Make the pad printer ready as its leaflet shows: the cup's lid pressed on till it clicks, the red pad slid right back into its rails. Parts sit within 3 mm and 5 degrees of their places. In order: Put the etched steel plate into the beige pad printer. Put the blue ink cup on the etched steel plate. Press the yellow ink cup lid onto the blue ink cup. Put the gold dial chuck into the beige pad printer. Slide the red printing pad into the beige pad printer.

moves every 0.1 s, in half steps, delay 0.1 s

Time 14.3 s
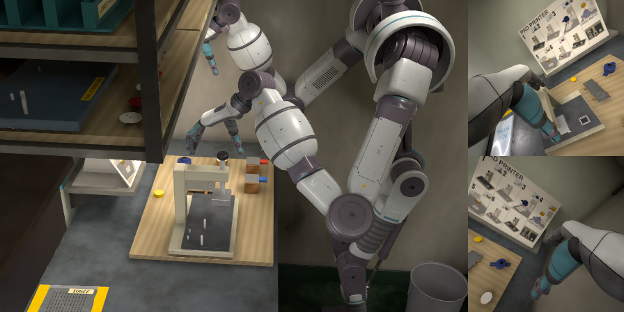C531 R468691717500600499400500506119t521486652i530630654m506630655e558727730 L490709607501600500600499493119t521513652i530370654m506370654e577713529

hold
B500501501
B499504502
B497508504
B495513505
B494517507
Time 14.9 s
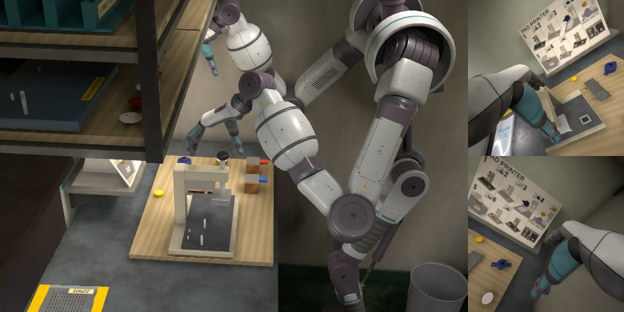C531 R468691715500600499400500506119t521486652i530630654m506630655e558727728 L491709605501600499600499494119t521513652i530370654m506370654e578713527

B492521509
B491524511
B490527513
B489530514
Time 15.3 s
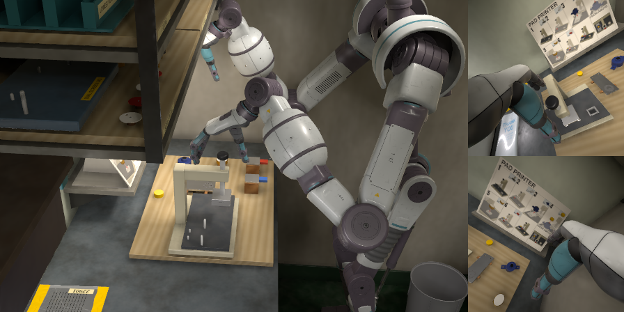C531 R469691704500600499400500504119t521486652i530630654m506630655e558727717 L494709595501600500600499496119t521513652i530370654m506370654e585713516

B488533515
B487535515
B487536516
B486537517
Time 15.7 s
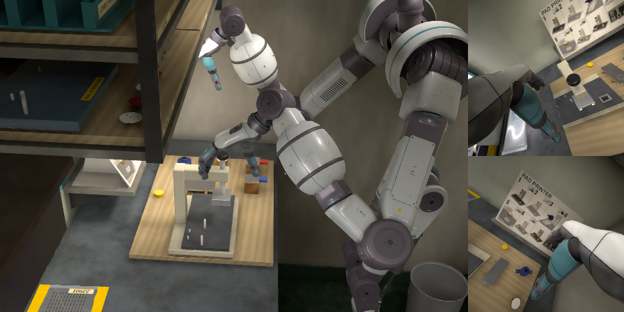C531 R472691680500600499400500499119t521486652i530630654m506630655e560727700 L502709573501600500600499501119t521513652i530370654m506370654e595713500

B486538518
B486538518
B486538517
B486538517
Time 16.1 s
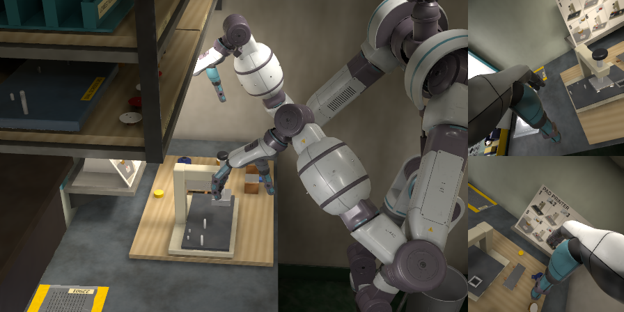C531 R475691658500600499400500494119t521486652i530630654m506630655e563727679 L511709552501600500600499506119t521513652i530370654m506370654e609713482

B486536516
B487534516
B488532515
B489530514
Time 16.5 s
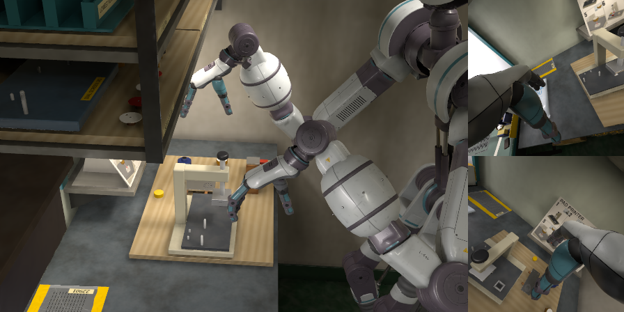C531 R481690631500600500401500489119t521486652i530630654m506630655e567727660 L523709527501600500599499511119t521513652i530370654m506370654e622713465

B490527512
B492524510
B493520509
B494516508
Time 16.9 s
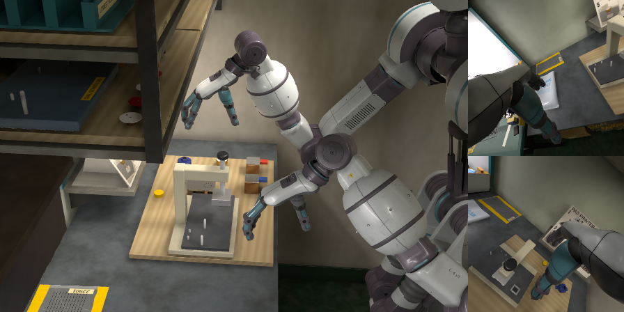C531 R486690615500600500401500485119t521486652i530630654m506630655e571727646 L531709513501600500599499515119t521513652i530370654m506370654e633713453

B495512506
B497508503
B499504501
hold
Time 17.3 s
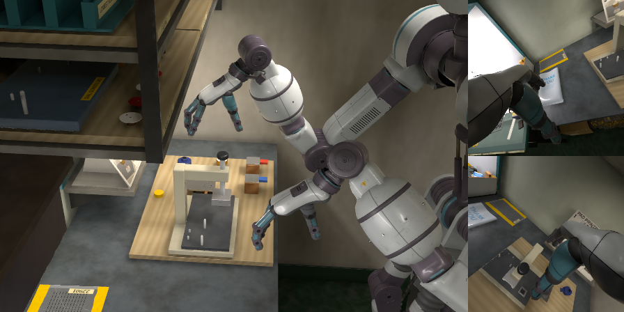C531 R489690606500600500401500483119t521486652i530630654m506630655e573727639 L536709504501600500599499517119t521513652i530370654m506370654e639713447

hold
hold
hold
hold
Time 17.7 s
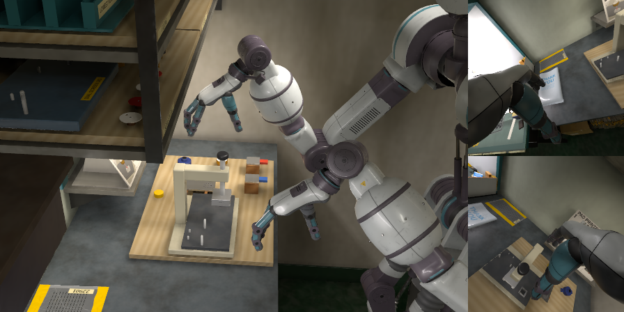C531 R488691605500600500401500483119t521486652i530630654m506630655e573727639 L536709504501600500599499517119t521513652i530370654m506370654e639713447

hold
Li498500500m500512500
Li495500500m500542491
Li493500499m501567464
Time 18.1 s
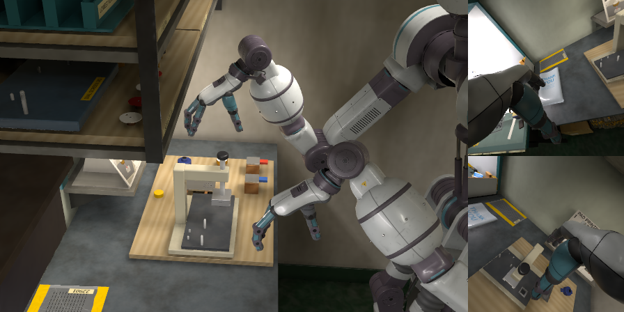C531 R489690605500600500401500483119t521486652i530630654m506630655e573727638 L536709504501600500599499517119t521514652i530370654m506373655e639713447

Li494500499m502559446
Lm501531455
Lm501508474
Lm501501489
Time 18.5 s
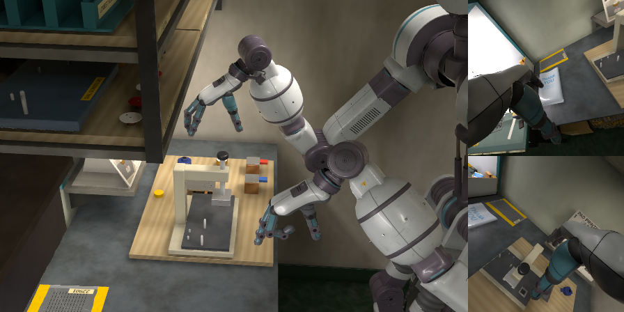C531 R489690605500600500401500483119t521486652i530630654m506630655e573727638 L536709504501600500599499517086t521514652i522371653m507444604e639713447

hold
hold
R496508512t500502501i500498501m500498500e502500530 L498506516498506502500t500498501i500509502
R494518528500502500500t500505501i500494501m500494500e505500564 L496512538496512504500t500494501i500513502
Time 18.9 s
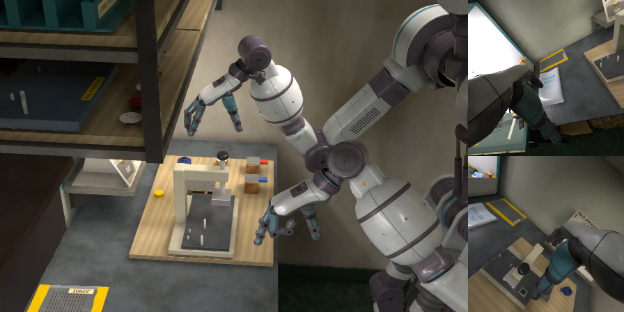C531 R489691605500600500401500483119t521486652i530630654m506630655e573727638 L536709504501600500599499517086t521514652i522371653m508445593e639713447

R487532554t500509501i500491501m500491500e513500598 L493520568492518506500t500491501i500514501
R481542572498504500500t500510501i500491500m500489500e525506592 L491526590490524510500t500489501i500512500
R477552586498504500500t500511500i500491500m500489500 L489532602488530510500t500489501i500511500
R477556588498504500500t500510500i500490500m500489500 L489534604488532510500i500506500
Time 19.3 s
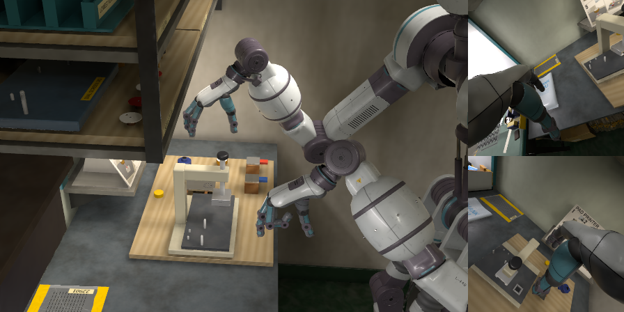C531 R487695613500600500401501484108t522494653i530621655m506623654e576727655 L534712514497600496600503506072t521508653i522385654m508445593e635716452

R477558588500504502500t500510500i500490500m500489500 L489534604488532512500t500496498i500504500
R477558590500504502500t500502500i500501500m500499500 L489534604490532512500t500494499
R477558592500504502500t500510500i500495500m500497500 L491534606490532512500t500492499
R477558594500504500500t499500500i500499500 L491534606490532512500t500493500i500509500m500501499
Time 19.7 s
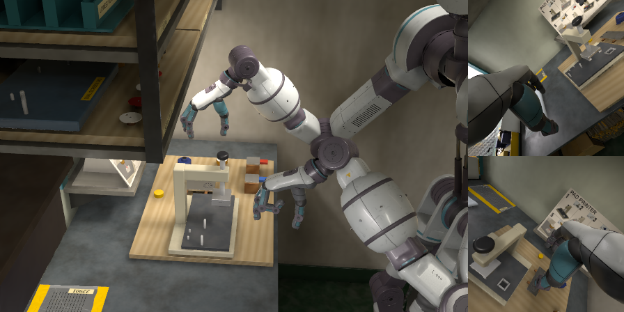C531 R481709634501600499401500488082t522507653i530610655m506609654e584731666 L531720539486598488597511479056t522496653i522394654m508445593e628721460

R477558592500506500500t500503500i500497500m500495500 L489536606488532512500t500499500i500501500m500501500
R477556590t500501500i500496500m500496500 L489536604488534512500t500497500i500501500
R477558590502504502500t501512500i500493500 L489536602490534512500t500499500i500496500e468512538
R477558592502506502500t500499500i500501500m500499500 L487534602490532512500e466508538
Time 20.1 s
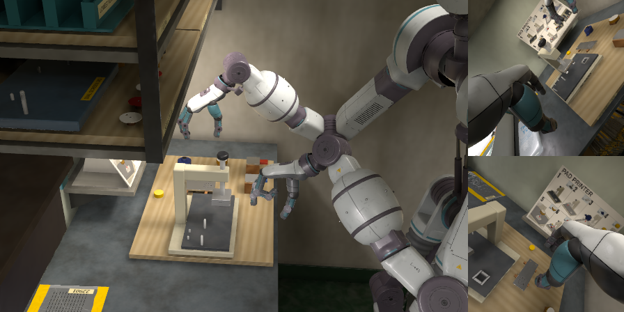C531 R476721654501600499400501491076t521510653i530607655m506606655e591732675 L528727561474595483588516455048t522490653i522397654m508446593e621726471

R477558590t500499500i500500499m500499500 L483536602490532512500
R477554590500504502500i500501500 L479534602490534512500
R477558590500504502500 L475536600490534510500
R477556586500504502500e510498518 L471534598490532510500
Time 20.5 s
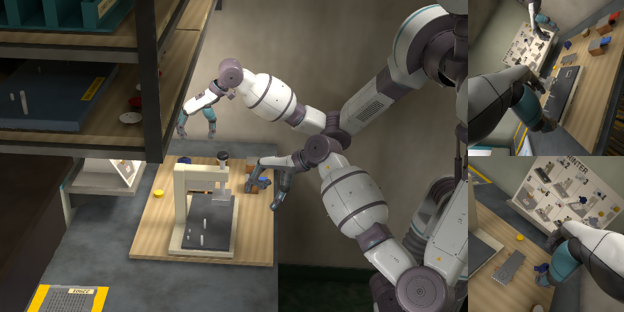C531 R471732671501600499400500494073t521512654i530605654m506605655e596732683 L525733581463591482575518437048t522489653i522396654m508446593e613728480

R481548574502504502500 L463534596490532512500
R485540558502504502500 L459536594490532512500
R488526542 L453534589492530510500e446482545
R494516526500502500500 L449534587492528510500e444476545
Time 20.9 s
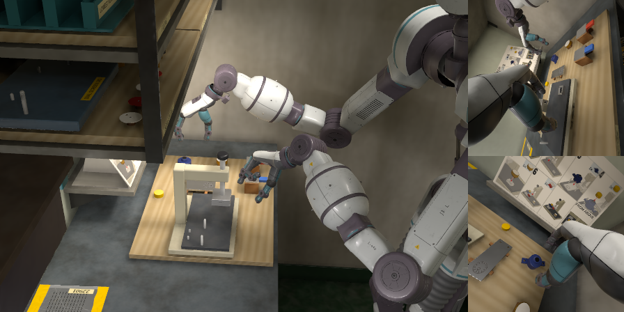C531 R466744689500600499400500497072t521512654i530605655m506604655e597731686 L516742604451586484554516417048t522489653i522395654m508446593e603727491

R498508512 L443534585492528510500
R500502504 L441534583492530508500
L437532579492528508500
L433530577492528510500
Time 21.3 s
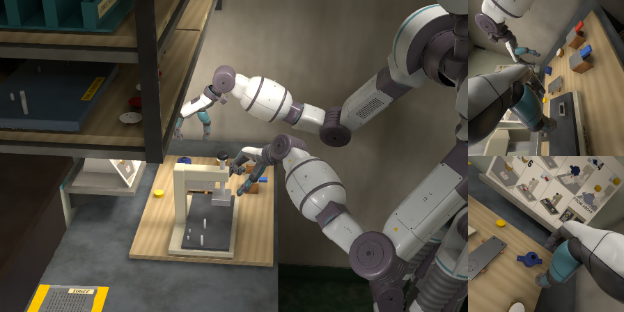C531 R465747693500600499400500498072t521512654i530605655m506604655e597730687 L504749624442581489534512407048t522489653i522395654m508446593e590721503

L433532577492528510500
L431534575492528508500
L431534571492526508500
L433534567494526508500
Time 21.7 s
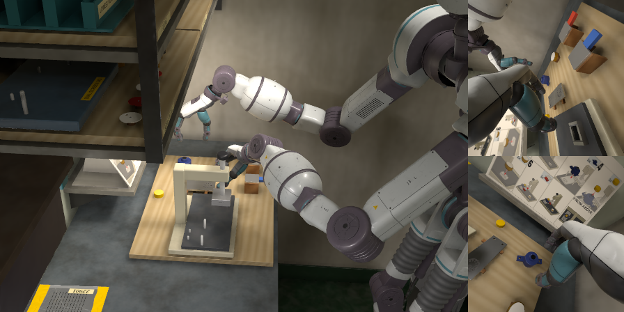C531 R465747693500600500400500498072t521512654i530605655m506604655e597730687 L490756641435576495514506401048t522489653i522395654m508446593e577713516

L443532555494524506500
R500500500 L454528541494520506500
L470522526496514504500
L484516512500508502500
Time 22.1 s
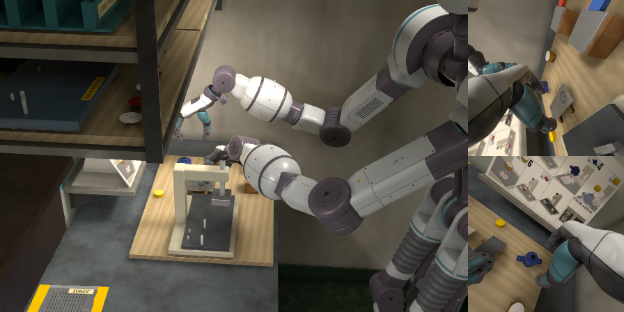C531 R465747693500600500400500498072t521512654i530605655m506604655e597730687 L479762653431572502498501400048t522489653i522395654m508446593e567702530

L494508502500504500500
L498502498500502500500
hold
hold
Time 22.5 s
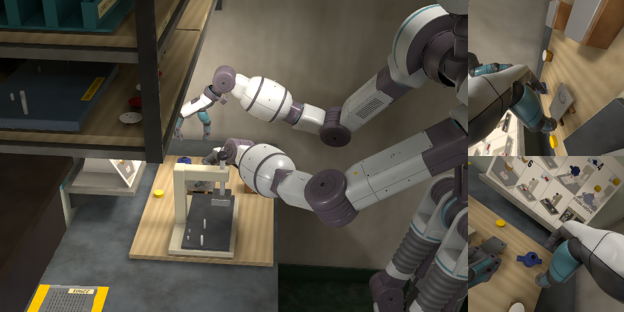C531 R465747693500600499400500498072t521512654i530605655m506604655e597730687 L476765655430571505493499400048t522489653i522395654m508446593e565700532

hold
hold
L500510498502500500500t500497500i500502500
L500520498t500496500i500504500
L500534496502502502500t500490500i500509500m500500497
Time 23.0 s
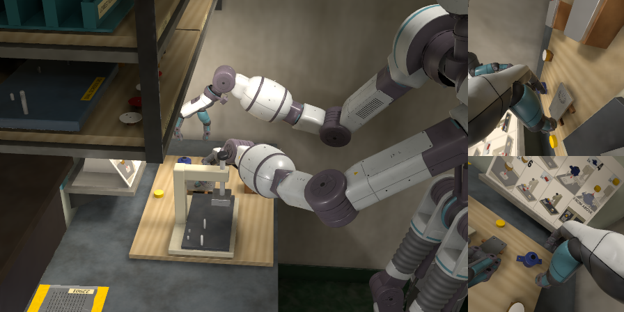C531 R465747693500600499400500498072t521512654i530605655m506604655e597730687 L476765655430571505492499400048t522489653i522395654m508446593e566700532

L498536498t500499500i500501500m500499500
L500536498
L500526500
L502514500
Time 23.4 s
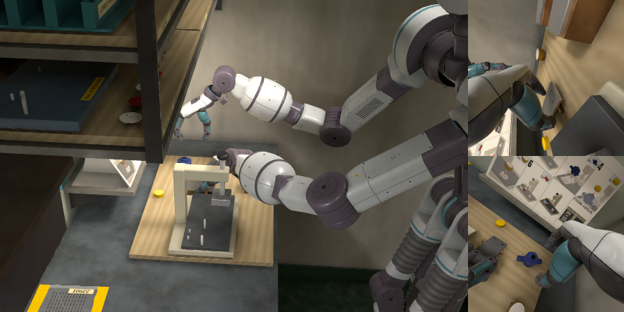C531 R465747693500600499400500498072t521512654i530605655m506604655e597730687 L475773655430571506492500400042t522484653i522400654m508445592e567702533

hold
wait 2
Lt500498500i500502500
Lt500495500i500505500
hold
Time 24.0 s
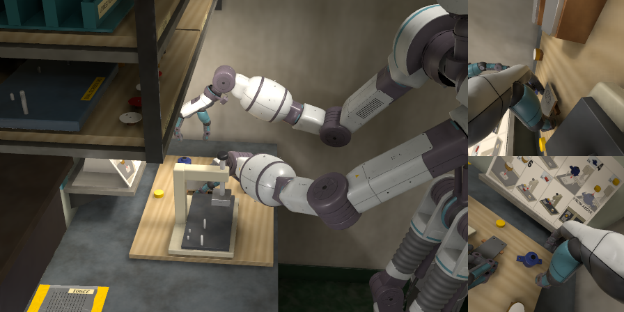C531 R465747693500600499400500498072t521512654i530605655m506604655e597730687 L476775655429571506492500400044t521486653i522398654m508445593e568703534

Lt500495500i499505500
Lt500496500i500504500
Lt500496500i499500500
Lt500501500
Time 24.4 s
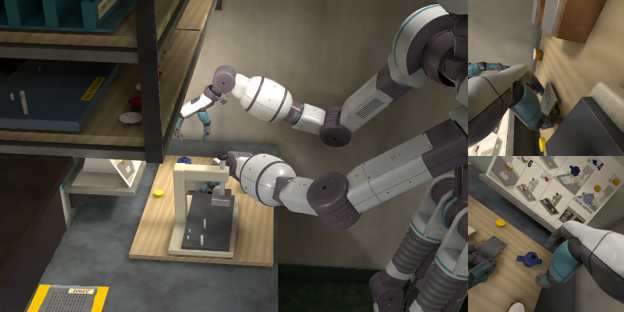C531 R465747693500600499400500498072t521512654i530605655m506604655e597730687 L476775655430571506492500400035t521480653i521404654m508445593e568703534

Lt501489499i501513499m500501498
Lt502476496i504526495m500501496
Lt503466492i505535491
Lt503466492m500500496
Lt503464491i505535491m500500496
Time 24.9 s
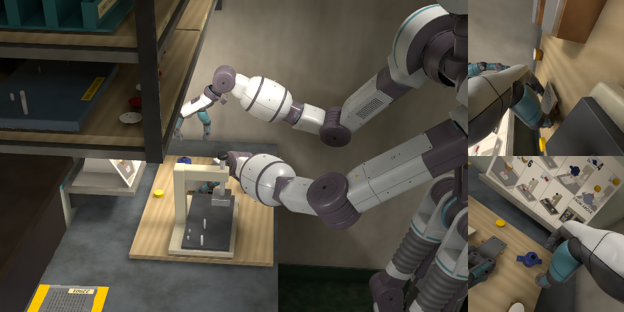C531 R465747693500600499400500498072t521512654i530605655m506604655e597730687 L476775655429571506492500400031t521478653i521406654m508446589e568703534

Lm500500496
Lm500500496
hold
L500498500m500500496
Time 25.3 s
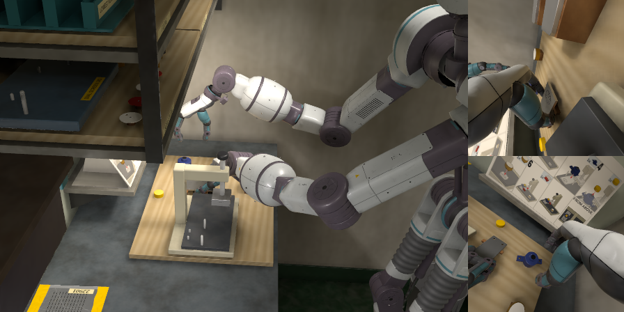C531 R465747693500600499400500498072t521512654i530605655m506604655e597730687 L476775655429571506492500400031t521478653i521406654m508446584e568703534

L500488500
L500474498m500499497
L510458492
L526450480m500499498
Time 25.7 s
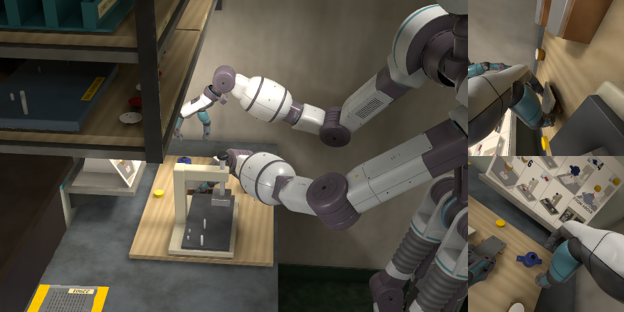C531 R465747693500600499400500498072t521512654i530605655m506604655e597730687 L476772654429571506492500400032t522478653i521407654m508445580e567703533

L548452461
L565456445e521516412
L573462435500498500500e527518406
L573468431
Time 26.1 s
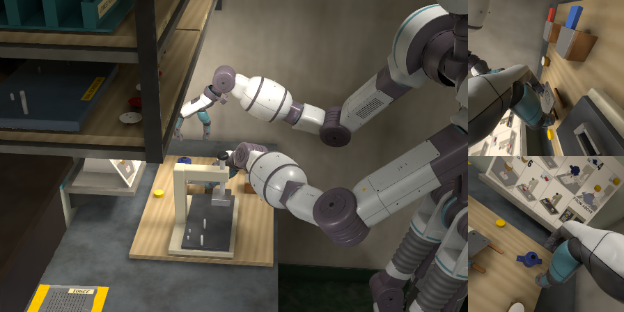C531 R465747693500600499400500498072t521512654i530605655m506604655e597730687 L485763647429571506492500400032t522478653i521407654m508445579e570704519

L573478427
L569480425
L567484421
L563488417
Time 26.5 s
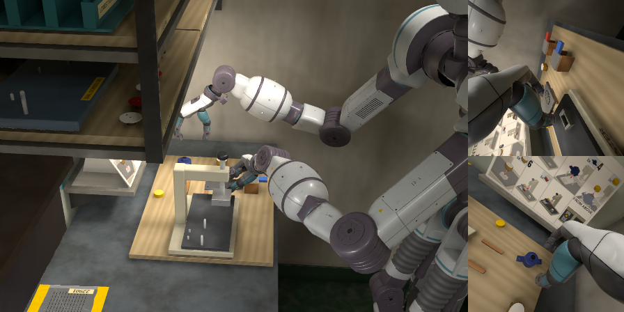C531 R465747693500600499400500498072t521512654i530605655m506604655e597730687 L502757629429570506492500400032t522478653i521407654m508445579e578708499

L553494409
L541500404
L525508400
L509514396500500500500
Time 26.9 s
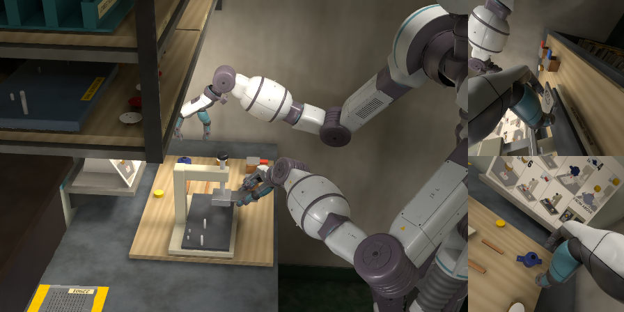C531 R465747693500600499400500498072t521512654i530605655m506604655e597730687 L512755612429570506492500400032t522478653i521407654m508445579e588708479

L493520396500500502500
L483522398
L479520408500500504500
L479514418
